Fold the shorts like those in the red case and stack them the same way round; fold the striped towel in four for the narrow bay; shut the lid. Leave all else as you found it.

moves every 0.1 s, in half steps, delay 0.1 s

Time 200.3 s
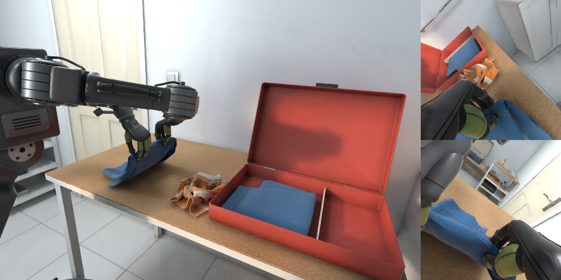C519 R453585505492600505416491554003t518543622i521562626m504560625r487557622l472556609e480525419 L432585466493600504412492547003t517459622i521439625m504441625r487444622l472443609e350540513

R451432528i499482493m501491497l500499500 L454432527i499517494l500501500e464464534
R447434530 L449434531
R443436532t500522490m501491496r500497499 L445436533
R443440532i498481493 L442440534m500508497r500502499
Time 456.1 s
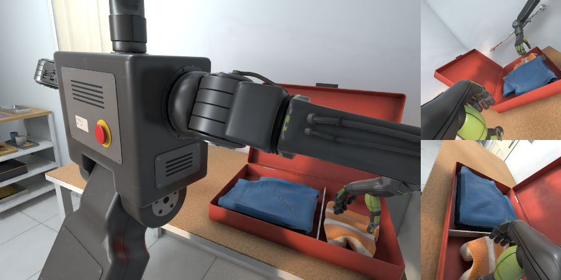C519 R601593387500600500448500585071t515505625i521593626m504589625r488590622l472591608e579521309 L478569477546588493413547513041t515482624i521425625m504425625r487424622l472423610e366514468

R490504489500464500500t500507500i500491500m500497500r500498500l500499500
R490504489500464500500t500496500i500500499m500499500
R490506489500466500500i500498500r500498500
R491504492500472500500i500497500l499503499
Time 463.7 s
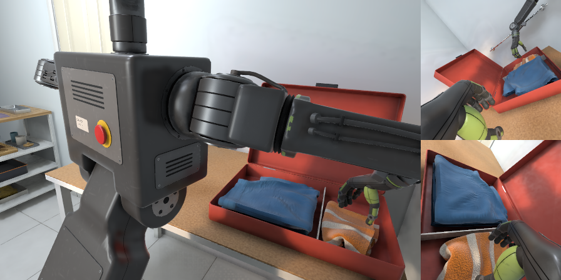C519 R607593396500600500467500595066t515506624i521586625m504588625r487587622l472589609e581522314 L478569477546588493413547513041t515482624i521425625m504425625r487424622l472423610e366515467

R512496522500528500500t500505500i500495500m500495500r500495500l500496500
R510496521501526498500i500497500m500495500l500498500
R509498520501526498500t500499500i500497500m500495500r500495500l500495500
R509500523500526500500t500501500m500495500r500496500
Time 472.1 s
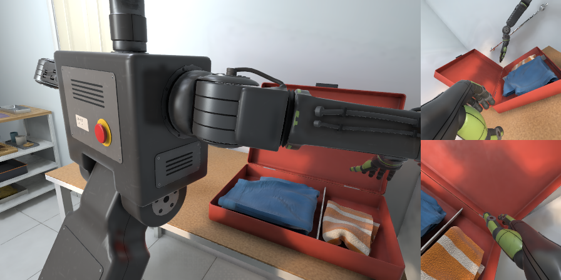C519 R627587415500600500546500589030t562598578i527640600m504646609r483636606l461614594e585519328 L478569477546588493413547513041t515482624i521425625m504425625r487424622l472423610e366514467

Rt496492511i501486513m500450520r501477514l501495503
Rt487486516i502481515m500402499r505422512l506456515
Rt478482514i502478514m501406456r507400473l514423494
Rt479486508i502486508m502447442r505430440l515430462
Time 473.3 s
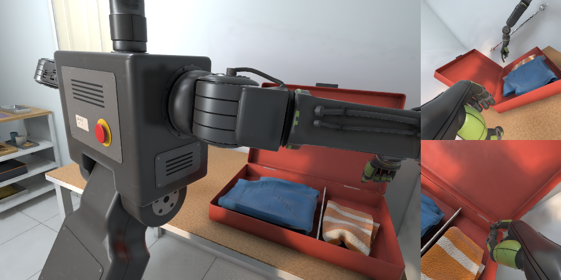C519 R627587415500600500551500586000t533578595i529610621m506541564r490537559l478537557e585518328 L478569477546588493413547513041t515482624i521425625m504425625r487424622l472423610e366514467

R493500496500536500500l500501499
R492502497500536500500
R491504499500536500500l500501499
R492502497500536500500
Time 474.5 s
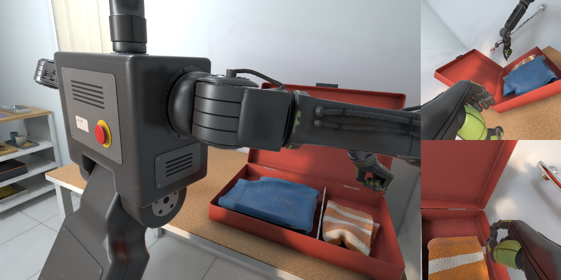C519 R623590414501600500597499525000t533578594i529610621m506541564r490537559l478538554e586520335 L478569477547588493413547513041t515482624i521425625m504425625r487424622l472423610e366515467

R492516495500534500500
R492516495500534500500
R491516496499534502500
R492518497499534502500e499508535
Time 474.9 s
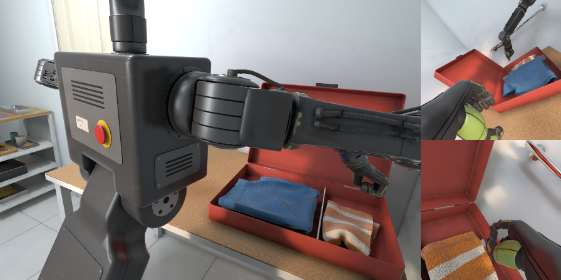C519 R621594413501600500600499499000t533578594i529610621m506541564r490537559l478538554e586523341 L478569477547588493413547513041t515482624i521425625m504425625r487424622l472423610e366515467

R495516497500528500500e498508532
R495510497500520500500e498506518
R495504497500510500500e499504509
Re500500507
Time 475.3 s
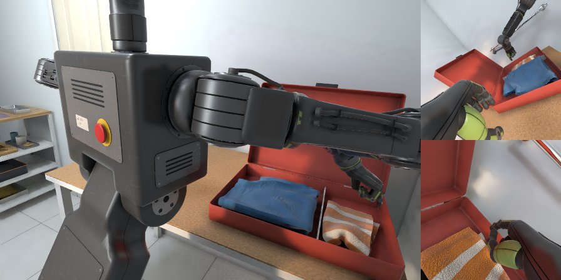C519 R620597413500600500598500478000t533578594i529610621m506541564r490537559l478538554e586525346 L478569477547588493413547513041t515482624i521425625m504425625r487424622l472423610e366514467

hold
hold
R503514495
R507532493
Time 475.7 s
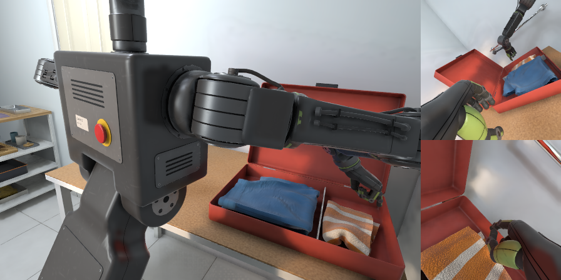C519 R620598413500600500597500477000t533578594i529610621m506541564r490537559l478538554e586525347 L477569477547588493413547513041t515482624i521425625m504425625r487424622l472423610e366514467

R507544493
R506548494
R502546497
R499540497
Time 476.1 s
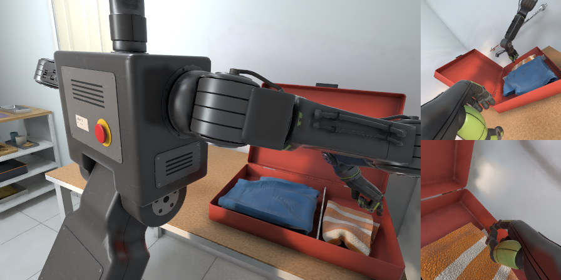C519 R621607412500600500597500477000t533578594i529610621m506541564r490537559l478538554e585529348 L478569477547588493413547513041t515482624i521425625m504425625r487424622l472423610e366514467

R499530497
R498524499
R501516498
R499508497
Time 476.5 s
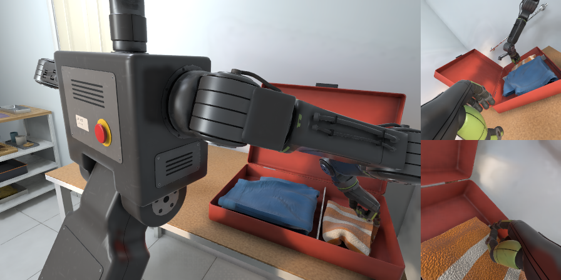C519 R621614412500600500597500477000t533578594i529610621m506541564r490537559l478538554e584533350 L477569477547588493413547513041t515482624i521425625m504425625r487424622l472423610e366514467

R499502497
hold
hold
R502500501
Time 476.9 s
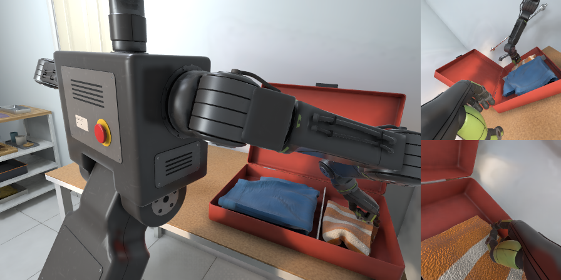C519 R621615412501600500597499477000t533578594i529610621m506541564r490537559l478538554e584533350 L477569477547588493413547513041t515482624i521425625m504425625r487424622l472423610e366514467

R502502504
R505502508
R506500513
R506498516
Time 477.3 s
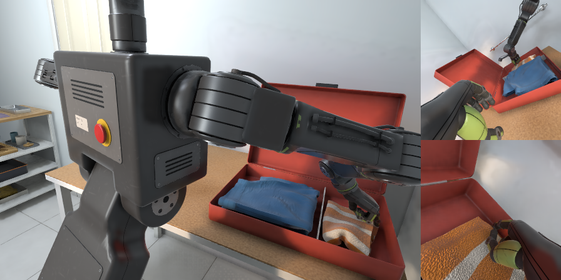C519 R622616413501600499597499477000t533578594i528610621m506541564r490537559l478538554e584534351 L477569477547588493413547513041t515482624i521425625m504425625r487424622l472423610e366514467

R507498514i501499500
R507498512
R505498508
hold
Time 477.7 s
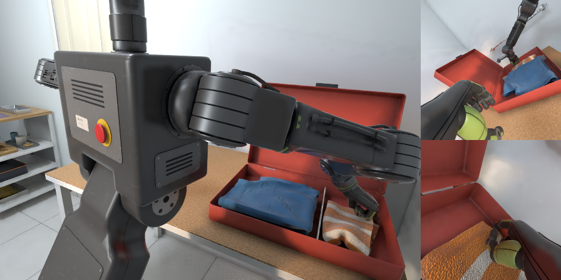C519 R624616416500600499597500477000t533578594i529610621m506541564r490537559l478538554e583535354 L478569477547588493413547513041t515482624i521425625m504425625r487424622l472423610e366514467

hold
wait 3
R501498498
hold
hold
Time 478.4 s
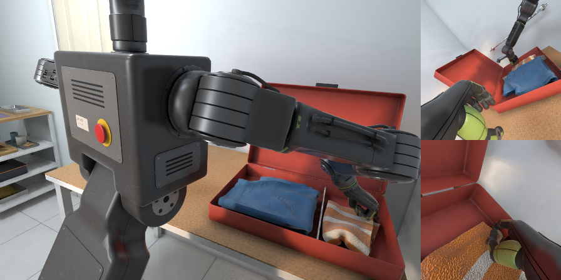C519 R624616416500600500597500477000t533578594i529610621m506541564r490537559l478538554e583535355 L477569477547588493413547513041t515482624i521425625m504425625r487424622l472423610e366514467

hold
R499488497e503490502
R498480496
R495478490
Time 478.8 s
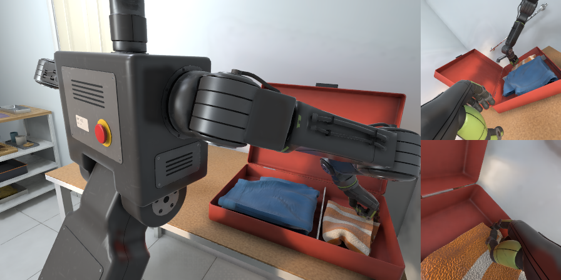C519 R624614416500600500597500477000t533578594i529610621m506541564r490537559l478538554e583534355 L478569477547588493413547513041t515482624i521425625m504425625r487424622l472423610e366514467

R490480482
R488486478
R488494475
R492500483
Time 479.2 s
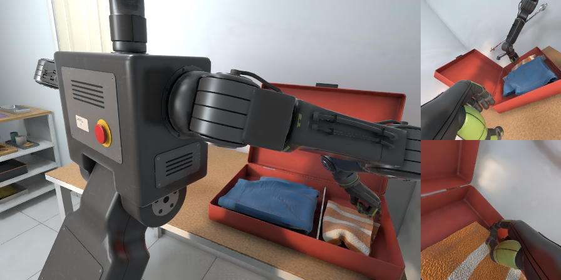C519 R622611413500600500597500477000t533578594i529610621m506541564r490537559l478538554e584531351 L477569477547588493413547513041t515482624i521425625m504425625r487424622l472423610e366514467

hold
R498498499
hold
R498500499
R498508496
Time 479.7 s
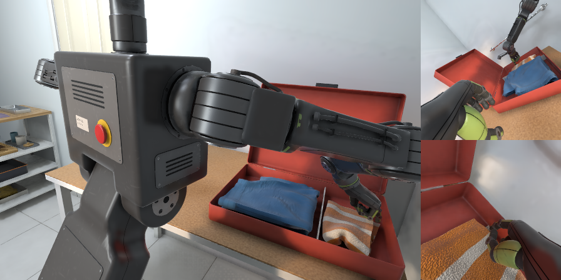C519 R622611411500600500597500477000t533578594i529610621m506541564r490537559l478538554e585531349 L478569477547588493413547513041t515482624i521425625m504425625r487424622l472423610e366514467

R497518493
R497518493
R498514496
R498508499
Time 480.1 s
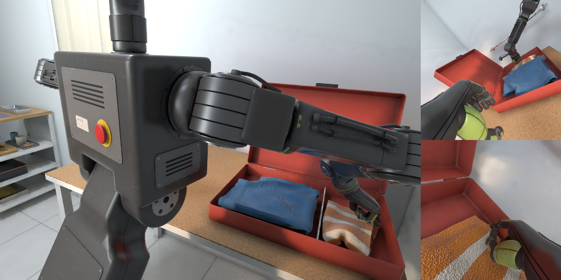C519 R621615411500600500597500477000t533578594i529610621m506541564r490537559l478538554e584533349 L478569477547588493413547513041t515482624i521425625m504425625r487424622l472423610e366514467

R500504500
R502502501
R503502502
R504502505
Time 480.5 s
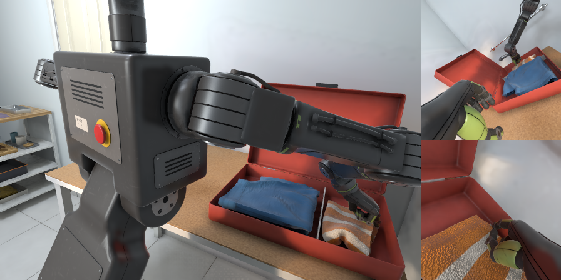C519 R621615411501600500597499477000t533578594i528610621m506541564r490537559l478538554e584534350 L477569477547588493413547513041t515482624i521425625m504425625r487424622l472423610e366514467

R505502508
R505502510
R503500509
hold
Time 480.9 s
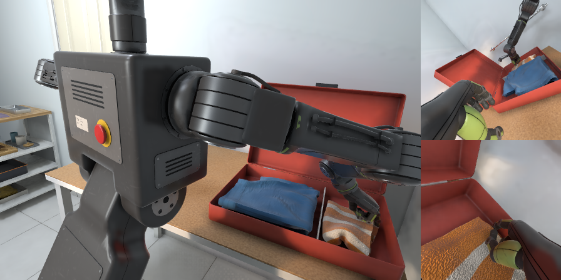C519 R623616413501600499597499477000t533578594i528610621m506541564r490537559l478538554e584534352 L478569477547588493413547513041t515482624i521425625m504425625r487424622l472423610e366514467

hold
Ri502499501
hold
R498496499i502498501
R498486499
R498472499e505480496
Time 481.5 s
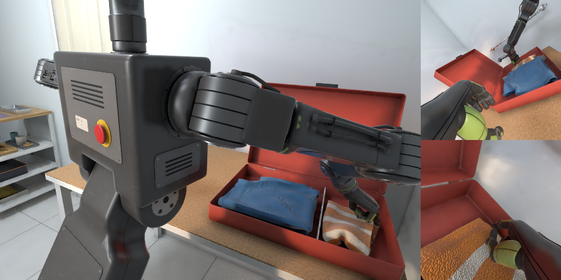C519 R623616413501600499597499477000t533578594i529611621m506541564r490537559l478538554e584534352 L477569477547588493413547513041t515482624i521425625m504425625r487424622l472423610e366514467

R498452499i500499500
R496438499i499500500
R494432501
R496436499500496500500
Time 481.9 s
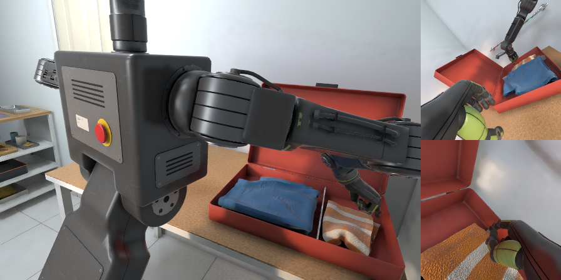C519 R622607414500600500597500477000t533578594i530609622m506541564r490537559l478538554e585529350 L478569477547588493413547513041t515482624i521425625m504425625r487424622l472423610e366514467

R500456500496484499500
R504478498491472499500
R508488498491466499500
R512488496491464499500
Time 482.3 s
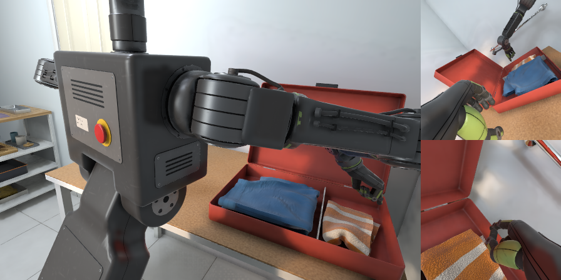C519 R622597414501600497599499488000t533578594i529609622m506541564r490537559l478538554e586525347 L477569477547588493413547513041t515482624i521425625m504425625r487424622l472423610e366514467

R515488495491464499500e503484485
R517490497491464499500
R518490495491464499500
R516492494491466499500
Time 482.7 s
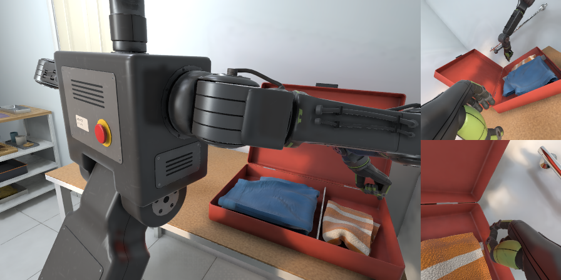C519 R625595413503599490599498515000t533578594i529609622m506541564r490537559l478538554e586522343 L478569477547588493413547513041t515482624i521425625m504425625r487424622l472423610e366514467

R516492494491466499500
R515494495492464497500
R511494498493464496500
R509494497493466496500
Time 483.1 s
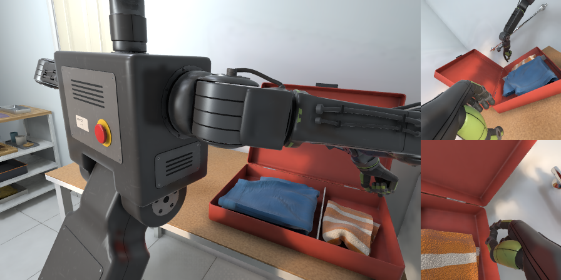C519 R629594412507599485591499541000t533578594i529609622m506541564r490537559l478538554e586521339 L478569477547588493413547513041t515482624i521425625m504425625r487424622l472423610e366514467

R508494498493466493500
R508496498494464491500e501490491
R507496500494464491500
R507494500493466493500
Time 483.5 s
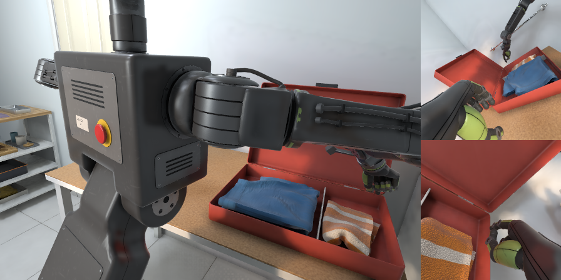C519 R631593412515597482579499561000t533578594i529609622m506541564r490537559l478538554e586519336 L478569477547588493413547513041t515482624i521425625m504425625r487424622l472423610e366514467

R506496499493466493500
R507498497494466494500
R508498498495464492500
R507496500494466491500
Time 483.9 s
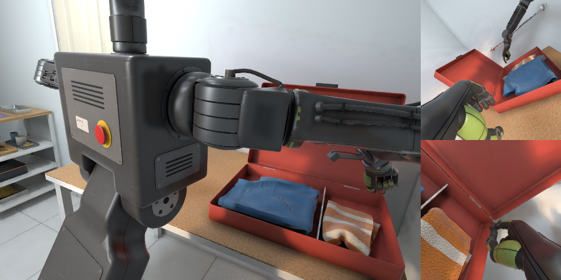C519 R634593412526595483558499581000t533578594i529609622m506541564r490537559l478538554e586518333 L478569477547588493413547513041t515482624i521425625m504425625r487424622l472423610e366515467

R503496499494472494500
R500498500496480495500
R501498498
hold
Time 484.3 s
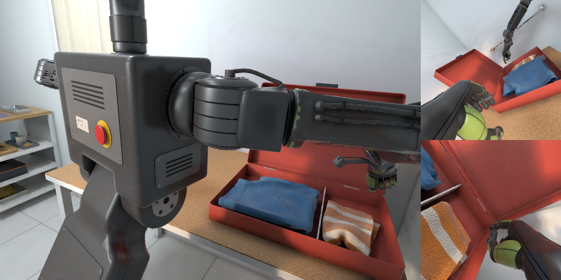C519 R635593413535593486539500592000t533578594i529609622m506541564r490537559l478538554e586518332 L478569477547588493413547513041t515482624i521425625m504425625r487424622l472423610e366515467

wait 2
Rt500498502i499500500
Rt499485516i496500501m500500501r500501500
Rt493453531i491498502m500501505r500501501l501500501
Rt488427527i491496502m501500506r500501503l501501503
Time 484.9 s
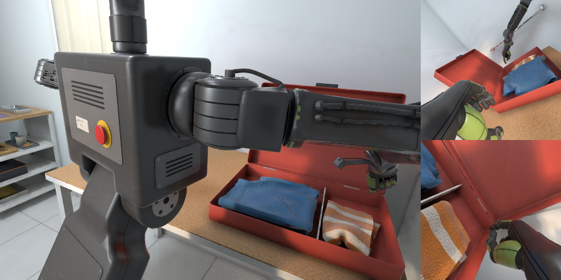C519 R636593413535593486539500592000t533574599i528610622m506541564r490537559l478538554e586518332 L478569477547588493413547513041t515482624i521425625m504425625r487424622l472423610e366515467

Rt487434513i492496501m501502508r500502506
Rt488453499i494498501l501500502
Rt493477496m500503504l500500502
Rt496489497r500501502
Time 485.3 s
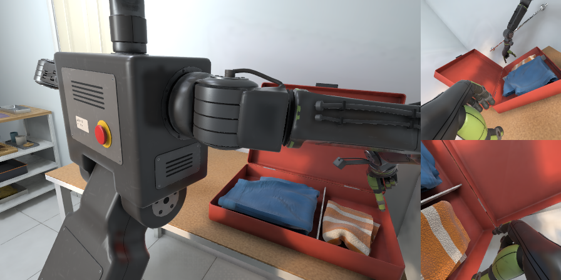C519 R636593413535593486539500592060t519499626i517606624m506542573r490539564l479538557e586518332 L478569477547588493413547513041t515482624i521425625m504425625r487424622l472423610e366515467

hold
Rt499500500i500499500l501501501
R497500501
R497502501498502499500t500503501i500498500
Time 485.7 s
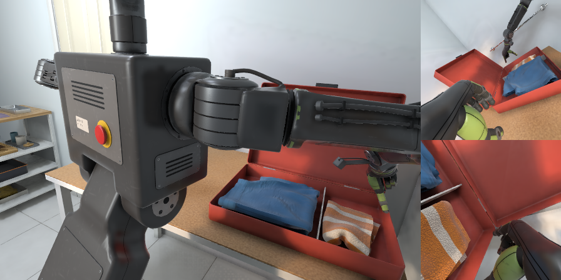C519 R636593413535593486539500592071t515488623i515604624m506544575r490540566l478539559e586518332 L478569477547588493413547513041t515482624i521425625m504425625r487424622l472423610e366515467

R500502500
R500504500499504497500t500506501i500499500
R497504501499504497500t500512503i500494502m500500498r500500498l500500499
R497504501498504496500t500505500i500500499m500499500r500499500l500500501
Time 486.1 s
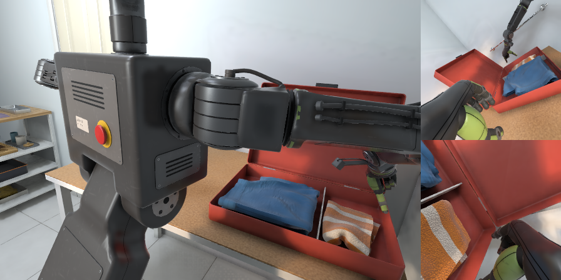C519 R636594413536592484541500591063t515492624i515597626m506544575r490540566l479539559e586518333 L478569477547588493413547513041t515482624i521425625m504425625r487424622l472423610e366515467

R499504502498504496500r500500501l500500501
R499506502499504497500t500499498i500502498m500500501r500500501
R500504500499502497500t500499500i500501500
R499504497499504497500t500510501i500490501m500500498r500500498l500500498
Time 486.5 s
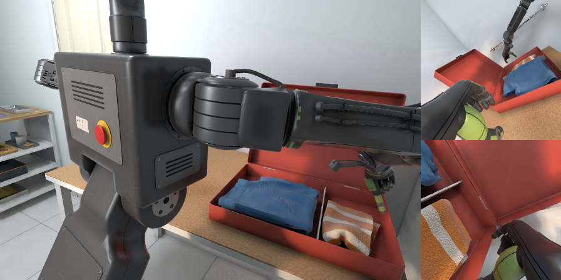C519 R636595413537591482543500590057t515498624i515596625m506543575r490540566l479539560e586519334 L478569477547588493413547513041t515482624i521425625m504425625r487424622l472423610e366515467

R498504499498504496500t500505500i500496500m500500499r500500499l500500499
R498506499498504496500t500502499
R499506502t500501499i500499499m500500501r500500501
R500506500499504497500t500507500i500493500m500500499r500501500
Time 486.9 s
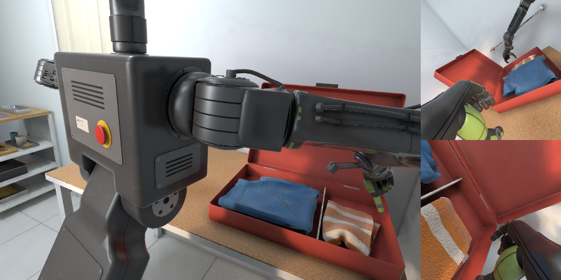C519 R636596413539590480546500589049t515503625i515591626m506543573r490540565l478539559e586520335 L478569477547588493413547513041t515482624i521425625m504425625r487424622l472423610e366515467

R498504499499504497500t500505500i500496500m500500501r500500501
R498504499498504496500t500505500i500495500
R498504499498504496500t500507500i500492500m499500500r500500499
R498506499499504497500t500504500i500496500m500501500r499500500
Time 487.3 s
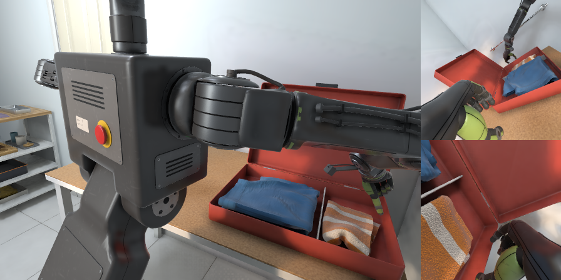C519 R636598414540589478548500588041t515508624i515585626m506543574r490540566l478539559e586522337 L478569477547588493413547513041t515482624i521425625m504425625r487424622l472423610e366515467

R500506500499504497500t500507500i500494500m500500499r500500499
R500506500t501514498i501486498m500500497r500500498l501500498
R498508499499502497500t500501500i500497500m500499500r500500501l501500500
R499514497t500509499i500490499m500500499r500500499l500500499
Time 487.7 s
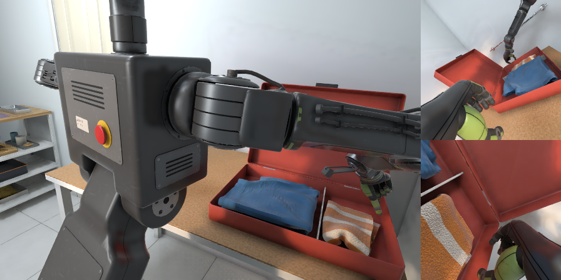C519 R636600414541588476550500586026t515518624i516575625m506544573r490540565l479539559e586523338 L478569477547588493413547513041t515482624i521425625m504425625r487424622l472423610e366515467

R499518497t499497501i499504501m500500502r500500502l500500502
R501518498t500501500i500499500r500500501l500500501e500504512
R501518498i500502500
R501518498t500502500i500497500
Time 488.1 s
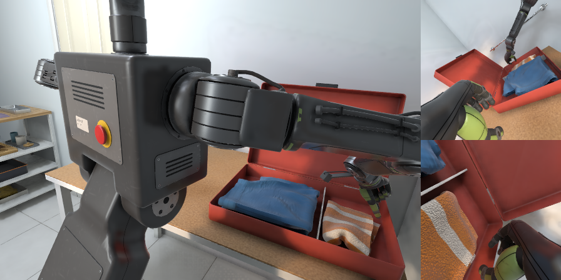C519 R636603413542587475551500586021t515521624i515572625m506543573r490540566l479539559e586524340 L478569477547588493413547513041t515482624i521425625m504425625r487424622l472423610e366514467

R501522496t501512498i501488498m500500498r500500498l500500499
R502518497t500504500i500497500m500500501r500501500l501500500
R502512497t500504499i500496499m500500501r500501500
R501508496t500510498i501490497m500500498r500500498l500500498
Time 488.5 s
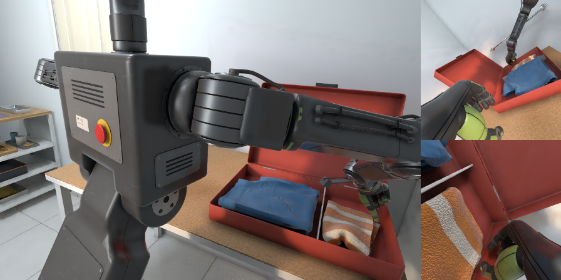C519 R637608413542587475551500586011t516528623i516565624m506543573r490540565l479539559e586527341 L478569477546588493413547513041t515482624i521425625m504425625r487424622l472423610e366514467

Rt500501500i500498500m500501500r500499500l499500500
Rt500506499i500494499m500500498r500500498l500500499
Rt499493502i498509502m500500502r500500502l500500502
hold
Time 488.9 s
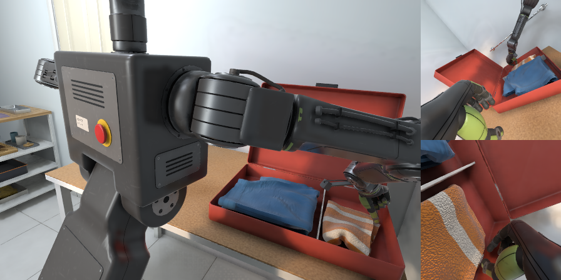C519 R637610413542587475551500586006t516532623i516561624m506544573r490540565l478539558e586527341 L478569477547588493413547513041t515482624i521425625m504425625r487424622l472423610e366514467

R503498499t499489502i499512502
R508502498
R508510498t500495500i500504500
R506516499
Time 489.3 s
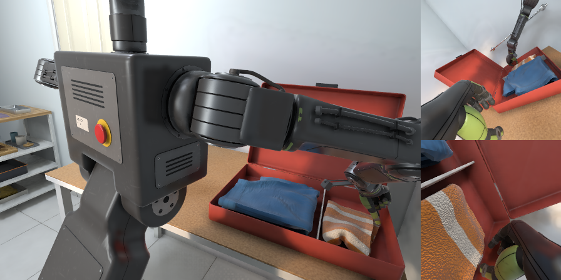C519 R638610413542587475551500586020t514523625i515572626m506543574r490540566l478539560e586527342 L477569477547588493413547513041t515482624i521425625m504425625r487424622l472423610e366514467

R501516498
R499516497
R499512497
R498508499
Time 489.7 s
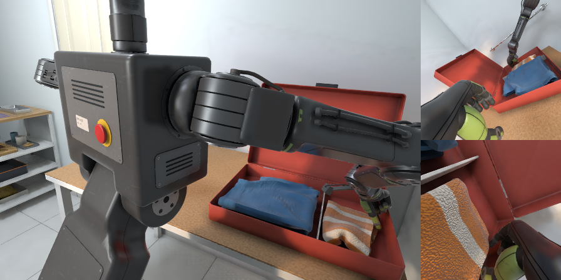C519 R639614413542587475551500586022t515521624i515573625m506543574r490540566l478539560e585530343 L478569477547588493413547513041t515482624i521425625m504425625r487424622l472423610e366514467

R498506499
hold
Rt502500500
hold
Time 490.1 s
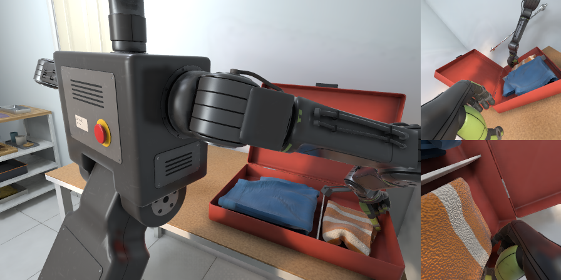C519 R639615413542587475551500586022t513521624i515573625m506543574r490540566l478539560e585531344 L477569477547588493413547513041t515482624i521425625m504425625r487424622l472423610e366514467

hold
R497502493t502503500i500497500
R495500492t502511498i501489498m500500497r500500497l501500498
R494500491t503519496i502481495l501500497
R494500491t503521495i502480494m500500497r500500497
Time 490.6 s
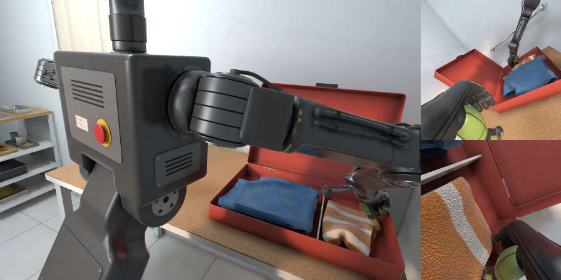C519 R638615412542587475551500586014t514526623i516566624m506543573r490540565l479539559e585530343 L477569477547588493413547513041t515482624i521425625m504425625r487424622l472423610e366514467

R495500492t504525492i503479492m500500497r500500497l501500497
R495498492t503519493i503485494m500500497r500500497
R495498492t503518493i503485494m500500497r500500497l501501498
R497500491t503519493i503484494m500500497r500500497l500500498
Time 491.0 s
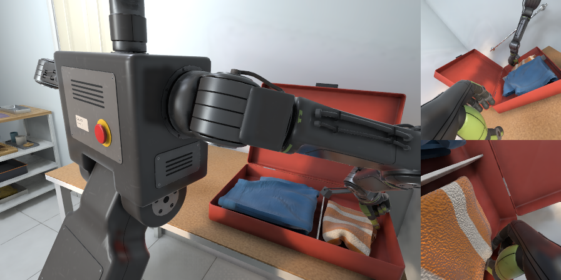C519 R637615411542587475551500586000t515538621i518555621m506543569r490540561l479539555e585530341 L478569477547588493413547513041t515482624i521425625m504425625r487424622l472423610e366514467

R494500491t502519492i501482492m500500497l500500498
R494502491t501519492m500500497r500501497l500500498
R494504491t501519491i497482491m500500497l500501498
Ri498481491m500501498
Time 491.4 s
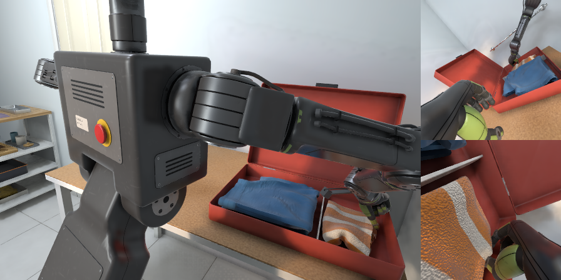C519 R637615410542587476551499586000t516540622i522555623m506543565r491540558l479540553e585530340 L477569477547588493413547513041t515482624i521425625m504425625r487424622l472423610e366514467

Rt502520491r499501499l500501499
Ri501480491m500501499l500501499
Rt504514495i502486494m500501499r500501499
Rt503511497i501489496r500501499l500501499
Rt504515495i502485494
R501496498t504518493i502482492r500501499
